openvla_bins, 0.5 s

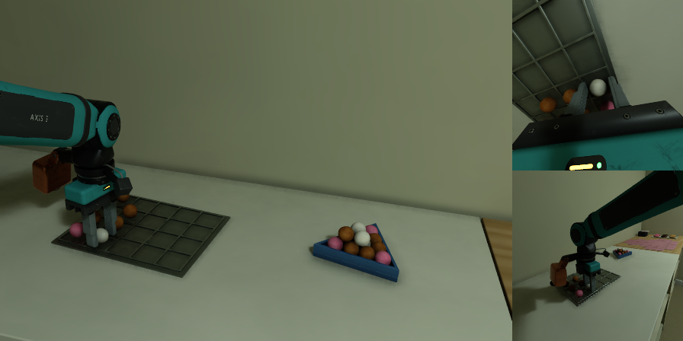R -295 122 973, -4 91 42, -47 35 -81, 39. Camera 558, 5 -91 -42

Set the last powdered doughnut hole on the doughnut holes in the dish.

128 128 128 128 128 129 74
